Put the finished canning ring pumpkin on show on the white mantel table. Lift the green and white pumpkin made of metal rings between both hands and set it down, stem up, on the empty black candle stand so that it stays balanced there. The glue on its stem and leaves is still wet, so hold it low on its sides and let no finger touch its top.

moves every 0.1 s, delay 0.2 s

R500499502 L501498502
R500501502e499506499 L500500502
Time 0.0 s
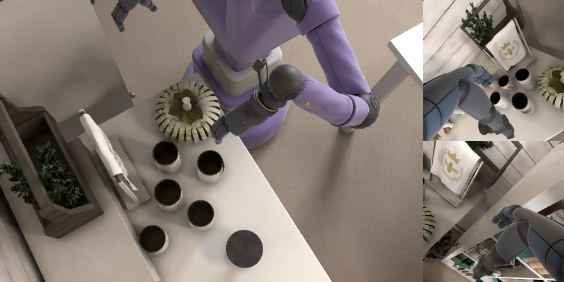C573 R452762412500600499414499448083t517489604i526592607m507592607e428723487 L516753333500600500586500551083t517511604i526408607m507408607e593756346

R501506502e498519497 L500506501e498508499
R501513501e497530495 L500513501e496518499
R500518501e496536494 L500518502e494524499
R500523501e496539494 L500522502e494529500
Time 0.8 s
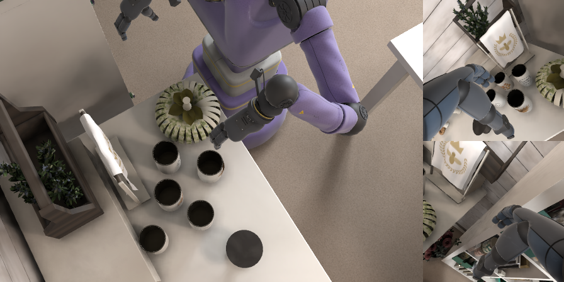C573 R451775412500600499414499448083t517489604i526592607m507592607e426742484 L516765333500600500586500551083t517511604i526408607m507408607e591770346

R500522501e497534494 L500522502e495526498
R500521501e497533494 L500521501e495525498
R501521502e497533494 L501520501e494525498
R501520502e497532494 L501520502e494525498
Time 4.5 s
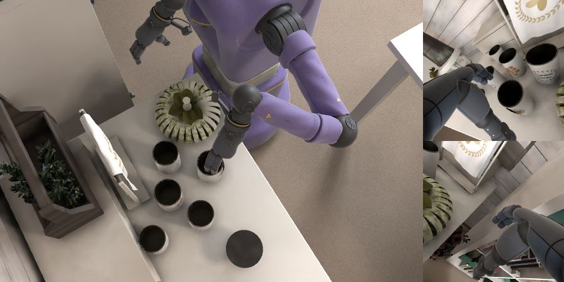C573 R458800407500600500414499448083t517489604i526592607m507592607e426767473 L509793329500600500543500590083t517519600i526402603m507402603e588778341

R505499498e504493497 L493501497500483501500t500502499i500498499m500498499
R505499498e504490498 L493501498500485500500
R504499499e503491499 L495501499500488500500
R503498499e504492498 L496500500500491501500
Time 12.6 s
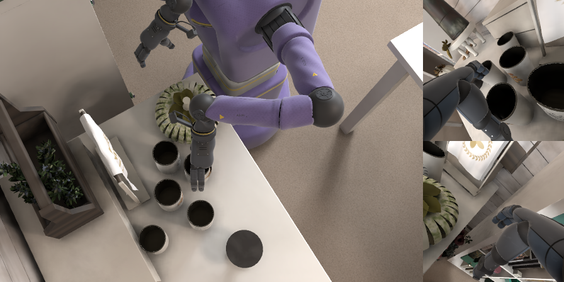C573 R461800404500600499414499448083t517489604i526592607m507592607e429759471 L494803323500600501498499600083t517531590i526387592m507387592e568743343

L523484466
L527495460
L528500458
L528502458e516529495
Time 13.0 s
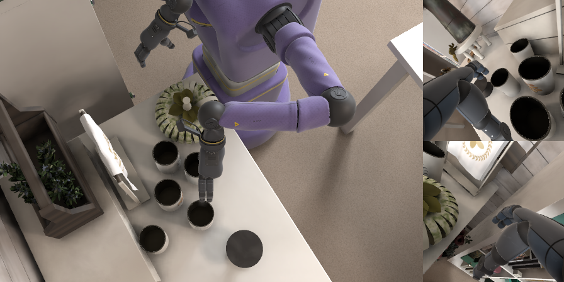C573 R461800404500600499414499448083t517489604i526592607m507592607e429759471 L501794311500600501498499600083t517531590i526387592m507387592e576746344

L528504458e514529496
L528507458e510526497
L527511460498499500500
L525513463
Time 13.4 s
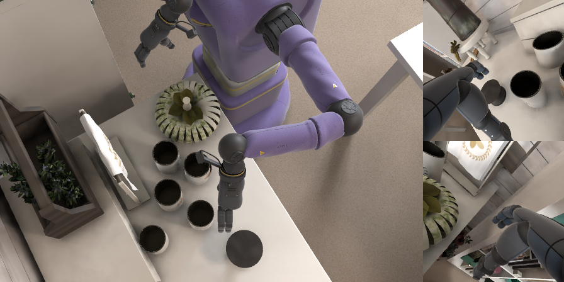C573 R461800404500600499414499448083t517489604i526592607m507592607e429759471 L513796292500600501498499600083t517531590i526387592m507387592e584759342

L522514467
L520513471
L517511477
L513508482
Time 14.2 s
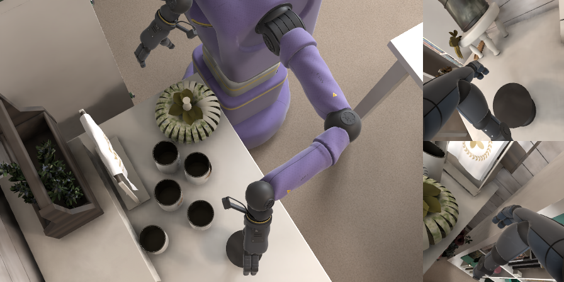C573 R461800404500600499414499448083t517489604i526592607m507592607e429759471 L528806268500600500497500600083t517531590i526387592m507387592e587770341

L501498502
hold
L501504502
L500516502
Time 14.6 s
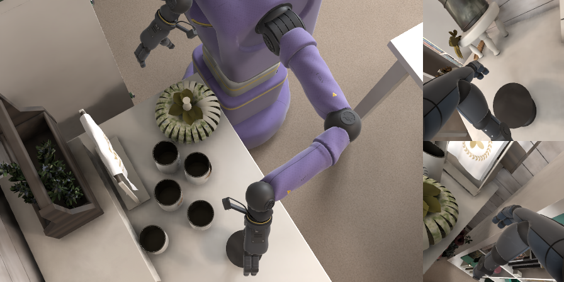C573 R461800404500600499414499448083t517489604i526592607m507592607e429759471 L528806268500600500497500600083t517531590i526387592m507387592e587770341

L500525503500500499500
L500527503
L500522502
L501517502
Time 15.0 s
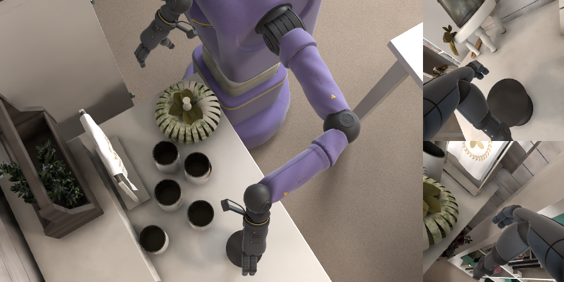C573 R461800404500600499414499448083t517489604i526592607m507592607e429759471 L528815268501600500497500600083t517531590i526387592m507387592e587772340

L501509502
L501503502
hold
hold
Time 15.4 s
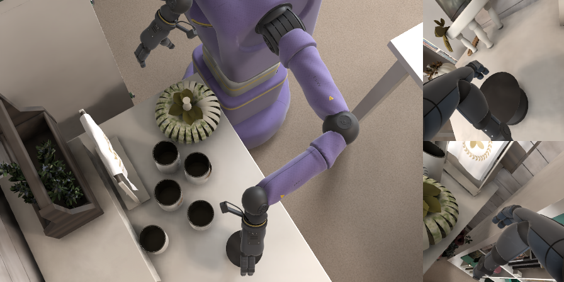C573 R461800404500600499414499448083t517489604i526592607m507592607e429759471 L528822268501600500497500600083t517531590i526387592m507387592e586773340

hold
hold
L502498503
L502498504
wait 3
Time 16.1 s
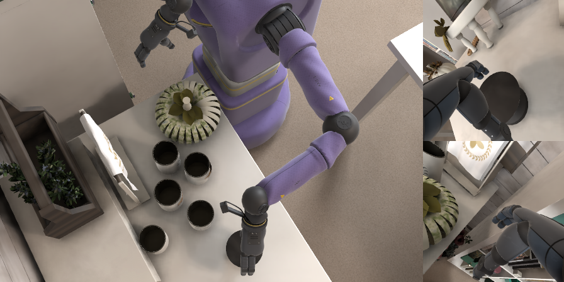C573 R461800404500600499414499448083t517489604i526592607m507592607e429759471 L528822268501600500497500600083t517531590i526387592m507387592e587774340

L502499501t500494506i500512509m500512509
Lt499489509
L502499501t500489509i500513509m500513509
Lm500512508
Lt500496503i500497498m500512506
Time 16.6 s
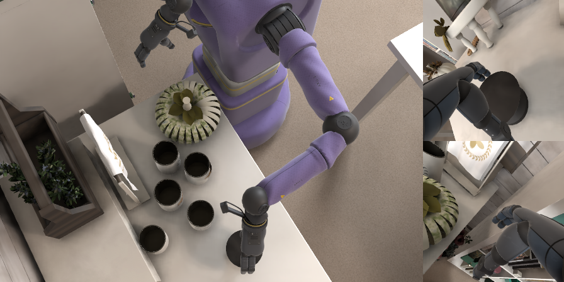C573 R461800404500600499414499448083t517489604i526592607m507592607e429759471 L528822268501600500497500600083t517527594i526395599m507395599e587773340

L501498503m500505503
L501498504t500505497i500502501m500502501
L502499509t500504497i500505502m500503501
L503499516t500500499i500508503m500505502e509537504
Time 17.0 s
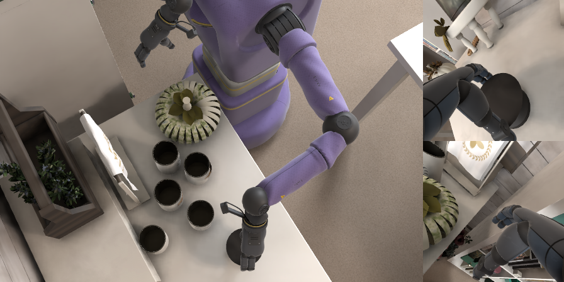C573 R461800404500600499414499448083t517489604i526592607m507592607e429759471 L528822268500600500497500600083t517519600i526401603m507401603e587773340

L503499524t500496501i500508502m500505501
L504499531t500496502i500509503m500505502
L503498537t500494503i500509503m500505502
L503498542m500506502
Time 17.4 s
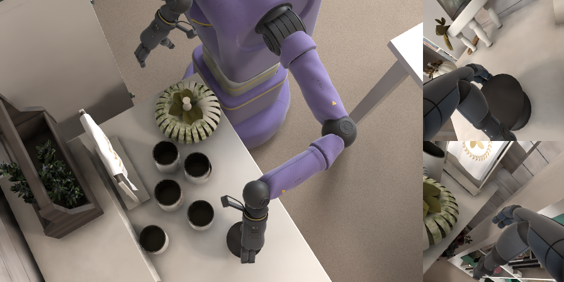C573 R461799404500600499414499448083t517489604i526592607m507592607e429759471 L528822273500600500497500600083t517521598i526405604m507405604e589788342

L504499543
L504499543
L504498544m500505501
L503498544
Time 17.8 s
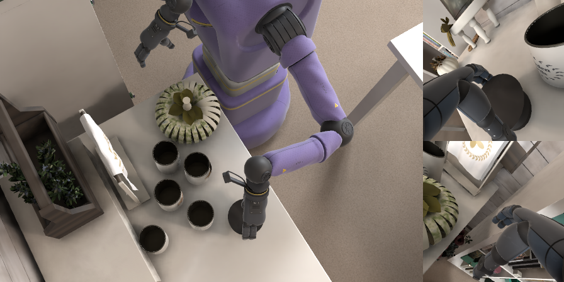C573 R461800404500600499414500448083t517489604i526592607m507592607e429759471 L529822288500600499497501600083t517520599i526406605m507406605e593803348

L503498543e508507509
L503498541e512497507
L503498538e513491505
L502498534e512486502
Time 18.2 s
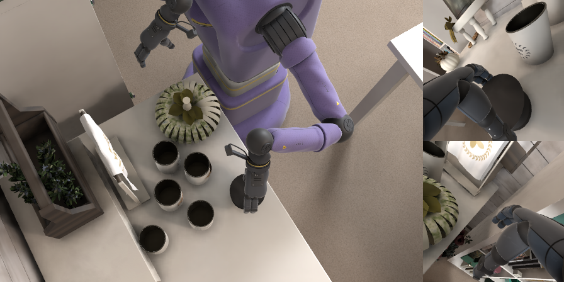C573 R461800404500600499414500448083t517489604i526592607m507592607e429759471 L531822309500600499497501600083t517519600i526406605m507406605e596810353

L501498529e509486500
L501498524e507488500
L501498518e504490499
L501498512t498496501i500509502e503494499
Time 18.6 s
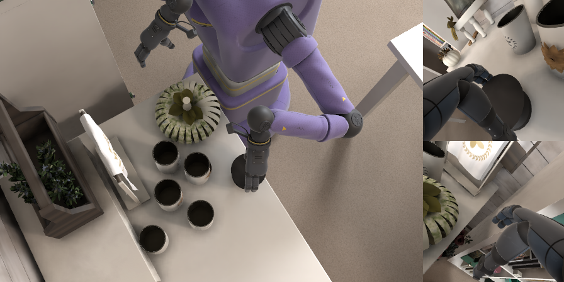C573 R461800404500600499414500448083t517489604i526592607m507592607e429759471 L532822323500600499497501600083t517519600i526406605m507406605e602805355

Le501497499
L501498503
hold
hold
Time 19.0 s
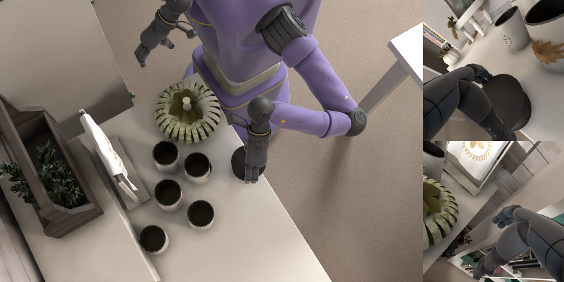C573 R461799404500600499414499448083t517489604i526592607m507592607e429759471 L532822328500600500497500600083t517519600i526406605m507406605e603803356

Rt501500500
Rt520513502i500507498m500507498
Rt544538495i500516495m500516495
Rt550563479i500528487m500528487
Rt528577463i500529482m500529482
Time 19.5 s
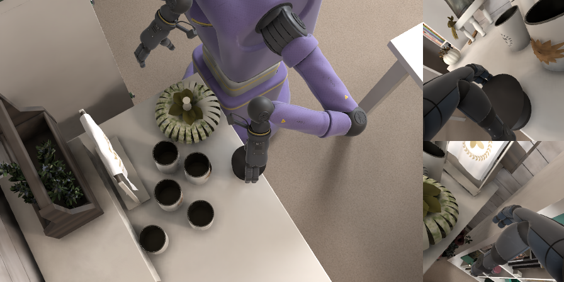C573 R461800404500600499414499448083t527494606i526595606m507595606e429759471 L532822328500600500497500600083t517519600i526405605m507405605e603803356

Rt495569460i500519487m500519487
Rt482544474i500509492m500509492
Rt485520488i500505495m500505495
Rt492506497i500504495m500504495
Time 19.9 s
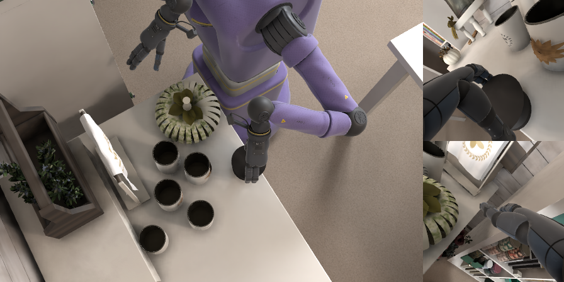C573 R461800404500600499414499448034t565576570i526625590m507625590e429759471 L532822328500600500497500600083t517519600i526405605m507405605e603803356

R501499502499500500500t495502501 Lt502498501i500507501m500504501
R502500503497498497500t498501501i500502498m500502498e495498507 Lt499499501i500502501m500501501
R502502505494496494500t498501500e491495514 L500497501t500501499i500499499m500499499
R503503508491495492500t499500500e485503519 L500491502t500503498i500497498m500497498e498490495
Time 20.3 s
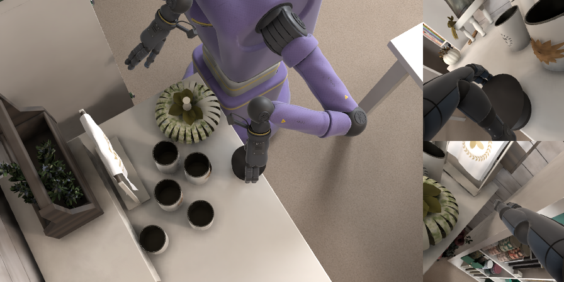C573 R461800404500600498415499448026t552587564i526629585m507629585e429759472 L532822328500600500497500600083t518519600i526405605m507405605e603803356

R505505510490494490500t498501500 L500483502t504505497i500495497m500495497e500484493
R507505511489493488500 L500474503500501500500t499507495i500488492m500490493e498480491
R508505511488492488500 L500467502500502501500t499503497i500491494e497481491
R508506512488492488500t500500499e482530526 L499461503501504501500t498501499
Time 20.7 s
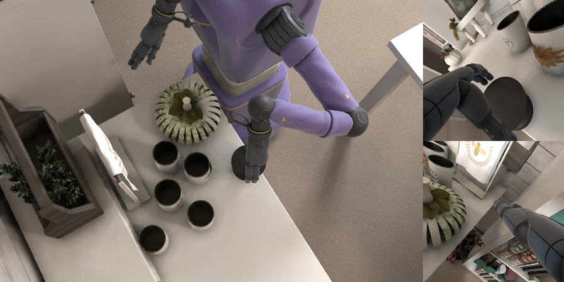C573 R463801406512599488419503442027t551588564i526630584m507630584e423761479 L532818328501600500497500600083t518522598i526402603m507402603e603800354

R509507512488492488500e485536525 L496456504501507502500
R511507513488493488500 L490463508502511503500t500499501e490483489
R512507514488493488500 L485473512502514504500e493485492
R513508515488492488500 L482483515502516505500
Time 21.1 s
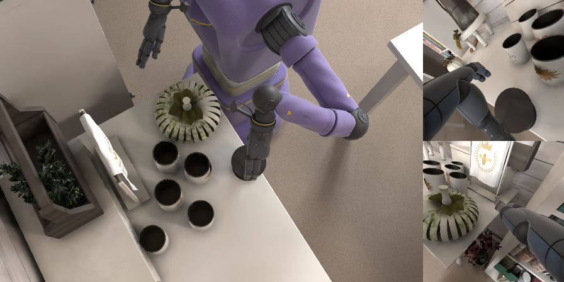C573 R467805411534590472428505431027t551588563i526630584m507630584e415773490 L530800329498600501506499600083t517526596i526394598m507394598e600793350

R513508515488492488500 L480489515502516505500
R514508515488493488500 L479494515503516505500
R515509516488493488500 L478497515503515505500
R516510516488492488500 L479499515502515505500
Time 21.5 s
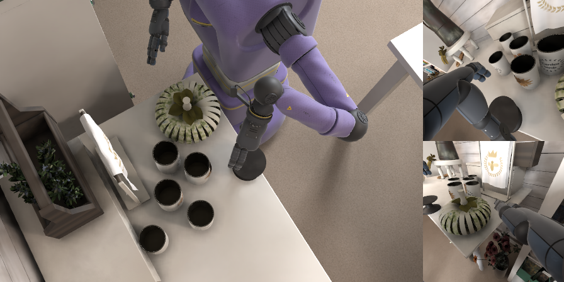C573 R474808417553576462438504422027t551588563i526630584m507630584e412787502 L522794335492600506530497595083t517525596i526394597m507394597e598788347

R516510515488492488500 L479499516502516505500
R515511513488493488500 L479499516502516505500
R512513511488493487500 L478499515503515505500
R509516508488492488500 L479502515503515505500
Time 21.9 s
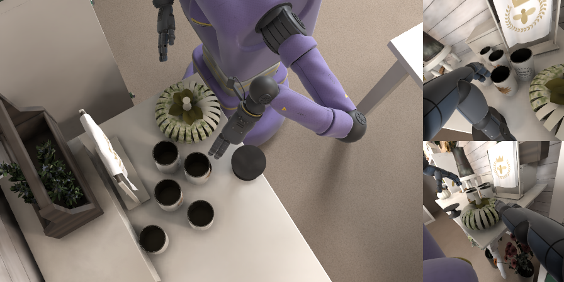C573 R481813423570557457448500415027t551588563i526630584m507630584e413803515 L512794342487598512552496586083t517525596i526394597m507394597e596786346

R505519504488492488500 L480506515502516505500
R502521498488493488500 L483514513502515505500
R498523494489493488500 L486522510502513505500
R496523492490494490500 L492527506502509504500
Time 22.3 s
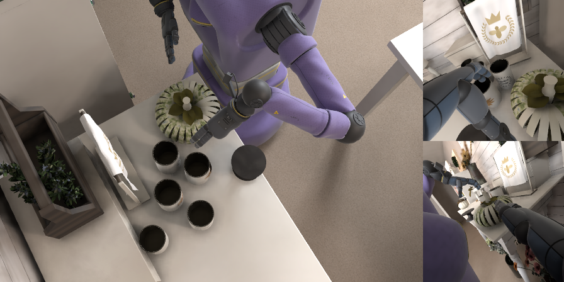C573 R484820425583536458458493410027t551588563i526630584m507630584e419816527 L502796348484597519570498571083t517525596i526394597m507394597e595785345

R494520492491495492500 L497527503501506502500
R495516493493496493500 L500524502500504501500e507507506
R496512495495497495500 L501518501500503501500e506503505
R498506498497498497500 L501510501
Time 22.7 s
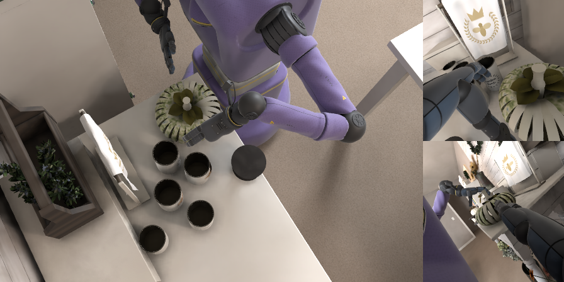C573 R482830422591518462464485408027t551588563i526630584m507630584e420818526 L499808350482595524579499561083t517525596i526394597m507394597e597789347

hold
hold
hold
hold
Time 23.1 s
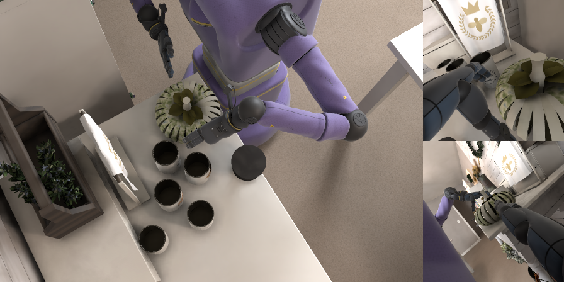C573 R481832420592513464466483408027t551588563i526630584m507630584e420818523 L499812350482595524580500560083t517525596i526394597m507394597e599790348

R501499501
L500499500
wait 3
R501498497 L501504501t500493505i500512508m500512508
R502498492 L501510500t500488507
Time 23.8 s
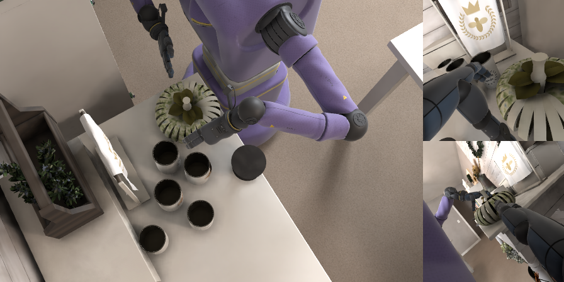C573 R481832420592513464466483408027t551588563i526630584m507630584e420818523 L499812349482595524580500560083t517525596i526394597m507394597e599790348

R502498489 L502515498i500512507m500512507
R502498489 L502517497
R503498489 L501517499t500496502i500503502m500503502
R503498490 L501515501t500496502i500501500m500500499
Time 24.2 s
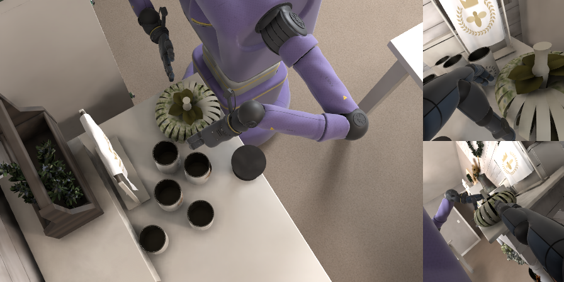C573 R482832416592513464466484407027t551588563i526630584m507630584e420819520 L499818348482595524580500560083t517515602i526406605m507406605e600792349

R503498493 L500513502t500493502i500503500m500501500
R503499495 L499510504t500491503i500505501m500502500
R503499496 L499506504t500492502i500506501
R502499497 L499504504t500504499i500500501m500500501
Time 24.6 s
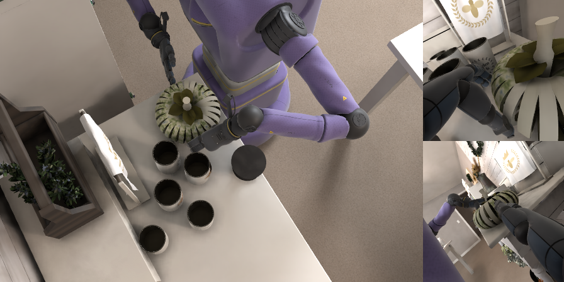C573 R483831412592513464466483407027t551588563i526630584m507630584e421820515 L499825348482595524580500560083t517509605i526408606m507408606e601793351

R502499499500499500500 L500502504t501506498
Ri500499501m500499501 L500501504500500500500t501507498
L500500503t501505498
Lt500501499
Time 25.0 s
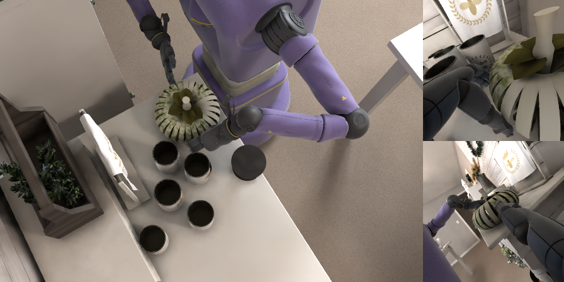C573 R483832411592513463465483408027t551588563i526630584m507630584e422821514 L499826349482595524580500560083t516509605i526407606m507407606e601793350

R503498500 Lt500499500
R503498499 L500499504i500502501
R504498498 L500499506t501497501
R504498497 L499499507i500503501
